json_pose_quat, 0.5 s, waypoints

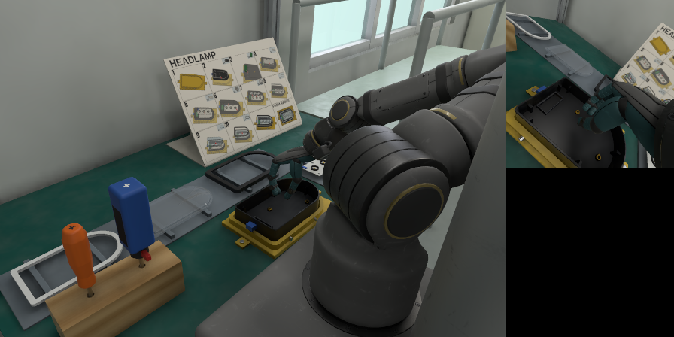R 328 -184 64, -4 27 -96, 100 9 -2, 14, tips 12 26 104, 17 52 105, 4 53 105. Base. Camera -59 343 507, 57 -64 -51, -74 -67 1
{"arm": {"position": [0.328, -0.184, 0.064], "rotation": [0.109, -0.671, -0.729, -0.085], "gripper": 0.014, "thumb": [0.012, 0.026, 0.104], "index": [0.017, 0.052, 0.105], "middle": [0.004, 0.053, 0.105]}, "base": [0.000, 0.000, 0.000]}

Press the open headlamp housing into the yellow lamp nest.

{"arm": {"position": [0.325, -0.190, 0.034], "rotation": [0.092, -0.707, -0.695, -0.093], "thumb": [0.013, 0.026, 0.105]}}
